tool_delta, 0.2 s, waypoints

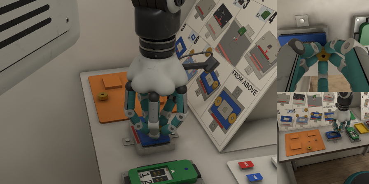R 28 370 516, 0 100 -1, -69 -1 -72, 19, tips 0 -17 146, 17 -6 146, 11 15 146, -10 14 146, -16 -5 146. Camera 427, -1 50 87, 100 1 0

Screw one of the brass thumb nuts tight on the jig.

R500499504501499499485t500514493i484507490m490483489r509484489l516507490
